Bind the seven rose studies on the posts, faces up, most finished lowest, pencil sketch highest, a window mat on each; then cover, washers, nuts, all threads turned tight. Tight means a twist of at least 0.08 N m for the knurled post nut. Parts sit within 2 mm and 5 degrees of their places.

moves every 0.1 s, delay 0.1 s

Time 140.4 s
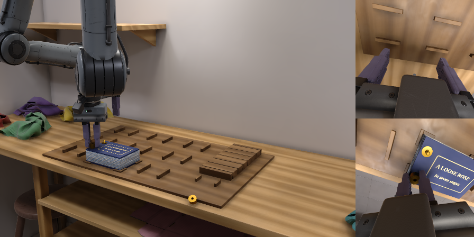C516 R435603521500600500596500474019e462532436 L435598584500600500447500415094e376527526

R500501500501551500500
R500501500500551500500
R500501500500551500500
R500501500500551500500
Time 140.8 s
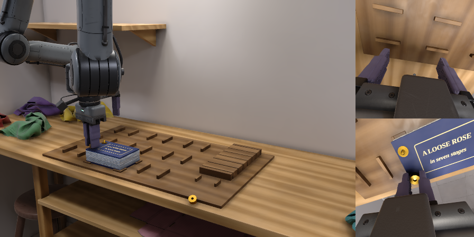C516 R435603521500600500558500418019e458532437 L435598584500600500447500415094e376527525

R500501500500551500500
R500501500500551500500
R500501500500551500500
R500501500500550500500
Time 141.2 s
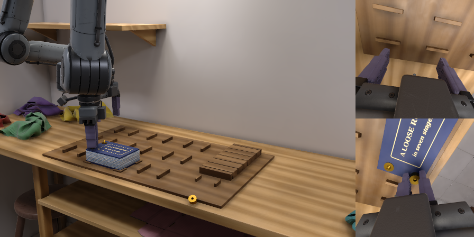C516 R435603521500600500473500404019e452532441 L435598584500600500447500415094e376527525

R500501500500547500510
R500501500500529500509
R500501500500510500500
hold
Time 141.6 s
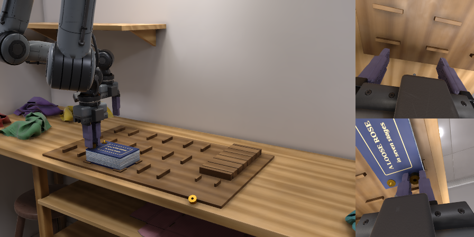C516 R435603521500600500433500426019e445530443 L435598584500600500447500415094e376527525

hold
hold
R500500501501495500500
R500500501501478500500
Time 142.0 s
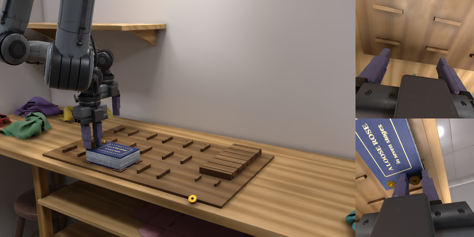C516 R435603521500600500435500424028e445530442 L435598584500600500447500415094e376527525

R500500500500459500500
R501499500500450500500
R500499499500448500500
R500500499500449500500
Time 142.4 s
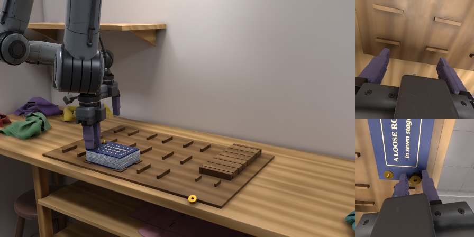C516 R435603521500600500489500401028e454532439 L435598584500600500447500415094e376527525

R500500500500450501500
R500500500500450501500
R500500500500449500500
R500500500500449500500
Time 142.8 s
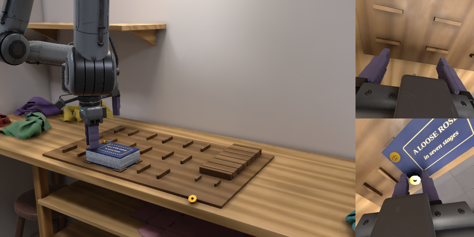C516 R435603521500600500563500422028e460532437 L435598584500600500447500415094e376527525

R500499500500450500500
R500500500500450500500
R501500500500449500500
R500500501500449500500
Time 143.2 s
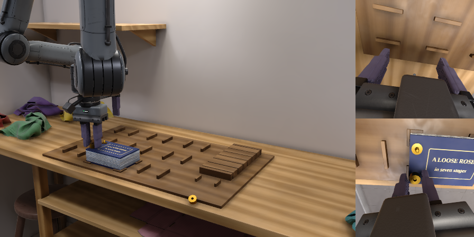C516 R435603521500600500599500489028e463532436 L435598584500600500447500415094e376527525

R500500500500450500500
R500500500499450500500
R500499500499449500500
R500499501500449501500
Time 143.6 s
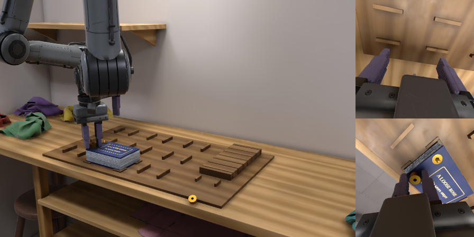C516 R435603521501600500578500562028e466532438 L435598584500600500447500415094e376527526

R499500500500449501500
R500501500500450500500
R500500500500450500500
R500500500500449500500
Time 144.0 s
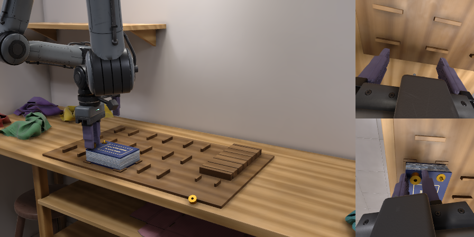C516 R435603521500600501511499599028e468532441 L435598584500600500447500415094e376527526

R500500500500449500500
R500500501499450500500
R500500501499450500500
R499500500500449500500
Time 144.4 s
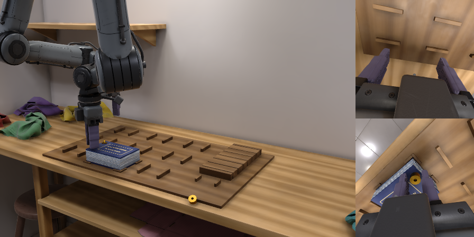C516 R435603521500600500431500572028e472531449 L435598584500600500447500415094e376527526

R500500499500449500500
R501500500500450500500
R500499501500453500484
R500500500499470500500e510494514
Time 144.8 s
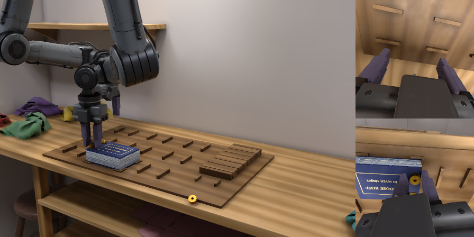C516 R435603521500600501401500513028e482528459 L435598584500600500447500415094e376527526

R500500500499489500500
hold
R500500500
hold
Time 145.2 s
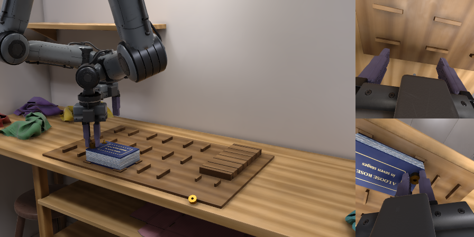C516 R435603521500600500400500494019e482527461 L435598584500600500447500415094e376527526

R500500500500500500492
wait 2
R500500500500523500500
R500500500500545500500
R500500500500552500500
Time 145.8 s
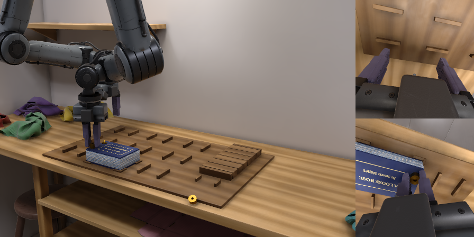C516 R435603521500600500404500527019e478529456 L435598584500600500447500415094e376527526

R500500500500553500500
R500500501500553500500
R500500501500553500500
R500500501500553500500
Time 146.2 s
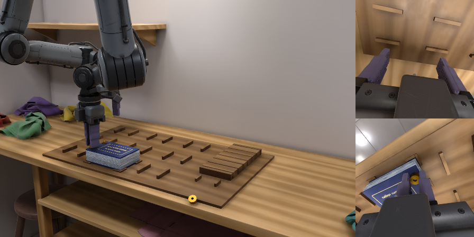C516 R435603521500600500453500588019e470531447 L435598584500600500447500415094e376527526

R500500501501553500500
R500500501501553500500
R500500501500552500500
R500500501500552500500
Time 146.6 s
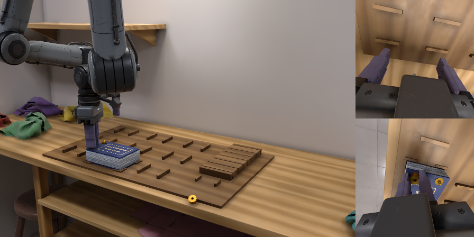C516 R435603521500600500541500591019e467532440 L435598584500600500447500415094e376527526

R500500501500552500500
R500500501500552500500
R500500501501552500500
R501500501501552500500
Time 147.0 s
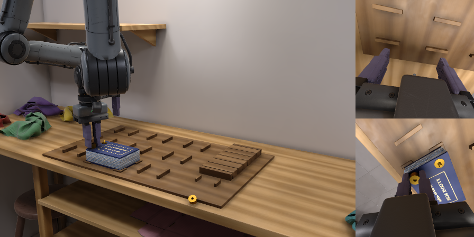C516 R435603521500600500594500534019e465532437 L435598584500600500447500415094e376527526

R501501501500552500500
R501501501500553500500
R501501501501553500500
R501501501501552500500
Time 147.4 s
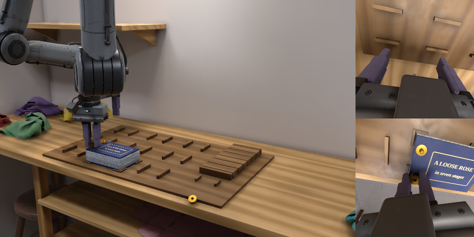C516 R435603521500600500589500455019e462532436 L435598584500600500447500415094e376527526

R501501501500552500500
R501501500500552500500
R501501500501552500500
R501501500500552500500
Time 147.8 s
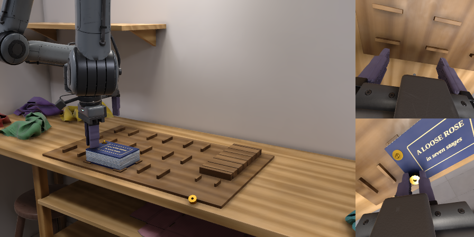C516 R435603521500600500529500404019e457532438 L435598584500600500447500415094e376527526

R501501500500553500500
R501501500500553500500
R500501500500548500500
R500501500500530500500
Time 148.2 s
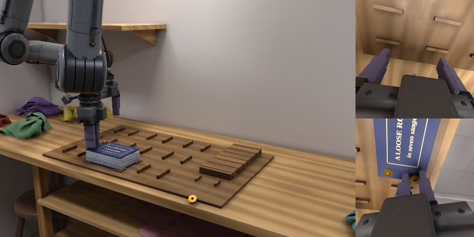C516 R435603521500600500458500409020e450531440 L435598584500600500447500415094e376527526

hold
hold
R500500500500500500509
hold
hold
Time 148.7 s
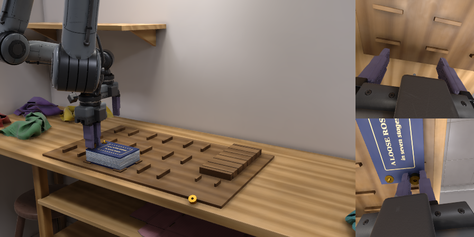C516 R435603521500600500454500411020e449531441 L435598584500600500447500415094e376527526

hold
R500499500
R502492498500499499500
R507485495501496498503
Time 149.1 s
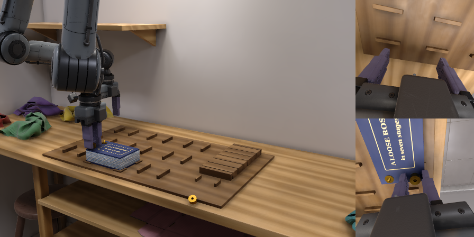C516 R435602521500600500454500411029e451531441 L435598584500600500447500415094e376527526

R517486486501491497500
R525492476501487495500
R530497471501484494500
R531499471501483493500
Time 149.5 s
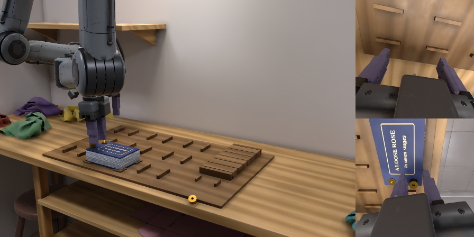C516 R444597513506600503469504405032e468532434 L435598584500600500447500415094e376527526

R531500471502482493500
R531501471502482494500
R531501471501483494500
R531500471501483493500
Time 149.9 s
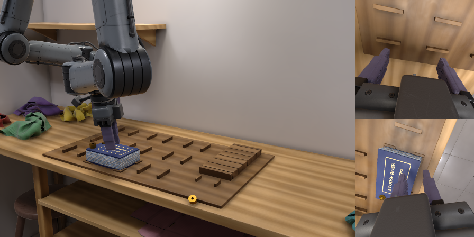C516 R458597500514599508496509400032e478528417 L435598584500600500447500415094e376527526

R532500472502483493500
R531500471502483493500
R530500471502483493500
R531500472502483493500
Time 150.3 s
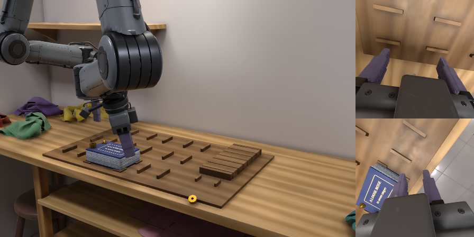C516 R472597488522596515523510403032e484519399 L435598584500600500447500415094e376527526

R531501472502482493500
R531500471502482494500
R530499471502483494500
R530500472502483493500
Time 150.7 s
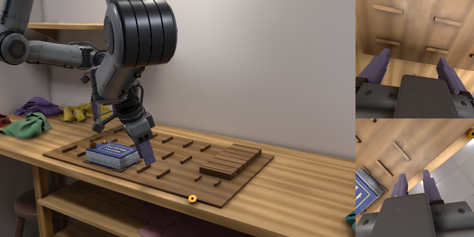C516 R485597475526593525549509413032e492505383 L435598584500600500447500415094e376527526

R530500473502483493500
R530500472502483494500
R530501471502483494500
R530504472502483493500
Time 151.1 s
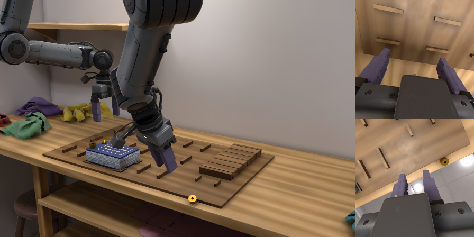C516 R500597462527589536573505432032e500490375 L435598584500600500447500415094e376527526

R526513476502485494500
R521523480501487495500
R512525489
R503521497500498499500
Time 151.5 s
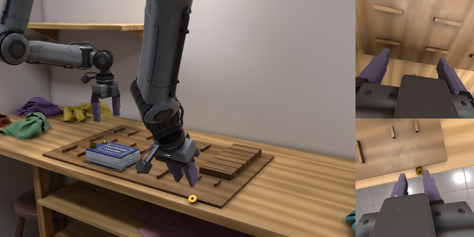C516 R510606453527587542585500447032e501487375 L435598584500600500447500415094e376527526

R499512500
R499504500
hold
R500500500
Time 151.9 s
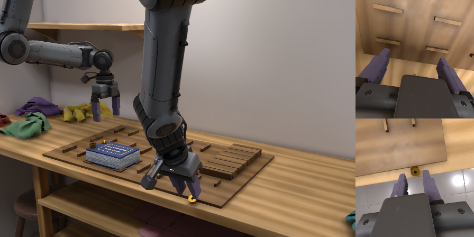C516 R509609453527587542585500447032e500490376 L435598584500600500447500415094e376527526

R500501500500499500500
R502504501501494500500e506500503
R503507503501489500500
R504508504501487500500
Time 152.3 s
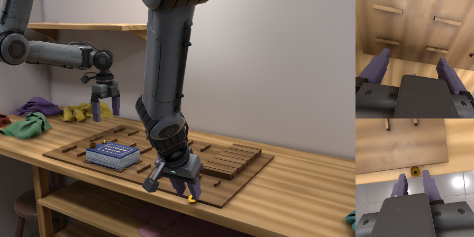C516 R510611454522586546590500457032e502490377 L435598584500600500447500415094e376527525

R502509504501487500500
R502509504501492500500
R502508504
R501506504500499500500
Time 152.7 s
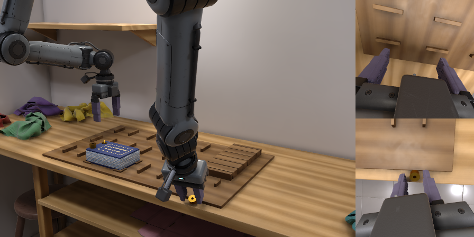C516 R511615456517585549594501466032e503492379 L435598584500600500447500415094e376527525

R501505502
hold
hold
R500500500500500500482
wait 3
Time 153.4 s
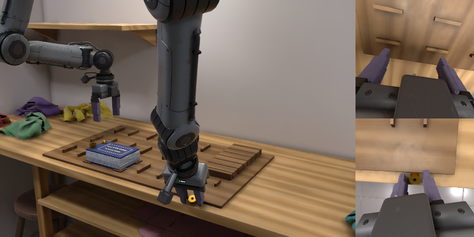C516 R511616456517585549594501466032e503493380 L435598584500600500447500415094e376527525

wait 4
R500500500500500500494
hold
hold
R500491500
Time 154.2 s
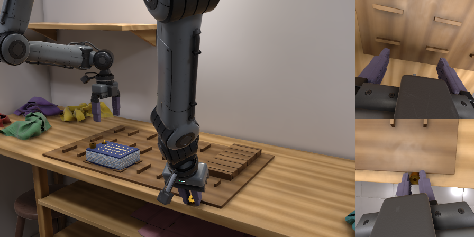C516 R511616456517585549594501466019e503493380 L435598584500600500447500415094e376527525

R500480501
R499467501
R496459504499498500500
R487463514497493499500
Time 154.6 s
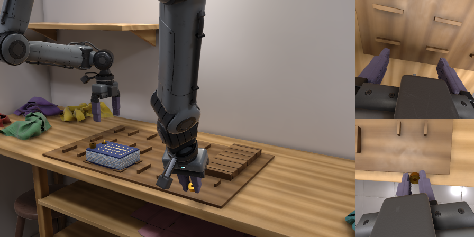C516 R510600458516586548595500469019e505484375 L435598584500600500447500415094e376527525

R477474526495488498500
R471488534494485498500
R469498535494484498500
R468501535493483498500e503527521
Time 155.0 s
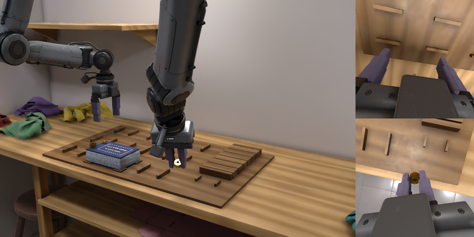C516 R499596470510589544599495488019e506488378 L435598584500600500447500415094e376527525

R468501534493483498500e504528525
R469501534493483497500
R468501534493483497500
R468501534492483498500
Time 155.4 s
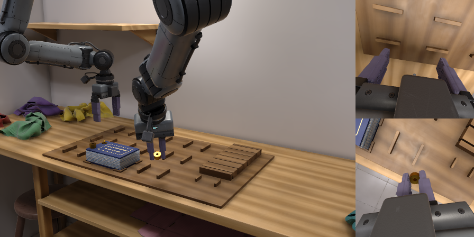C516 R482596487502594534598491519019e507501390 L435598584500600500447500415094e376527526

R469501534492484498500
R470501535493484498500
R469501534493483498500
R469501533493483498500
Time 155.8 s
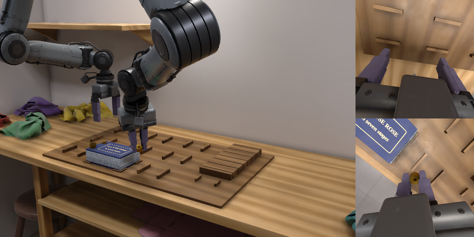C516 R469597502498597524589491544019e504515409 L435598584500600500447500415094e376527526

R469500534493483497500
R469501534492483497500e472527557
R469501534492484498500e466523558
R469500533492484498500
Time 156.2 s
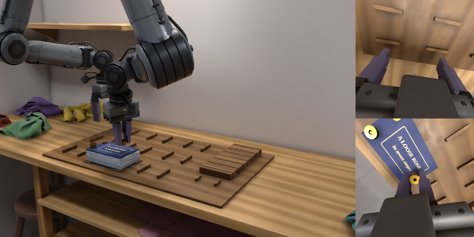C516 R457597515497599514577493563019e492527433 L435598584500600500447500415094e376527526

R469501532492483498500
R470501532493483497500e457507549
R473500530494485497500e456503539
R478500522495489498500e467500527
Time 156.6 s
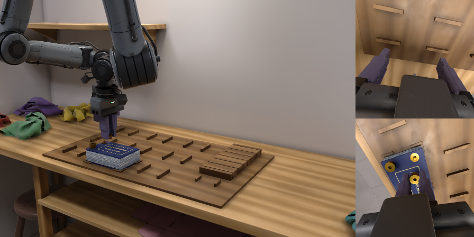C516 R443597530499600502557499582019e473530454 L435598584500600500447500415094e376527526

R486500515497492499500e481498517
R494500508e492499507
R499499502500499500500e498500501
hold
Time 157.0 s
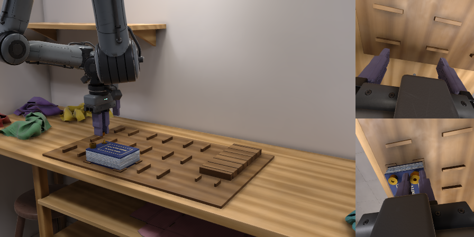C516 R440597533500600500552500585019e468530459 L435598584500600500447500415094e376527526

hold
R503503499
R505505498500500499500
R506505497
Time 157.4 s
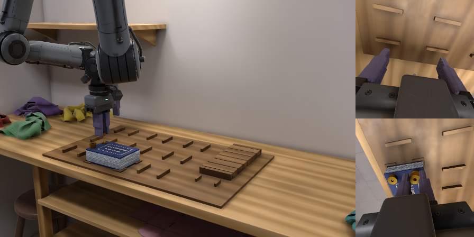C516 R442598532501600500552500585019e469530459 L435598584500600500447500415094e376527526

R504504498
R502503499
R500503500
R500504500
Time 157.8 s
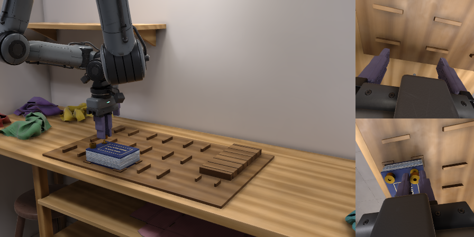C516 R442600532501600500552500585019e472529459 L435598584500600500447500415094e376527526

R500505500
R500505500
R500505500
hold
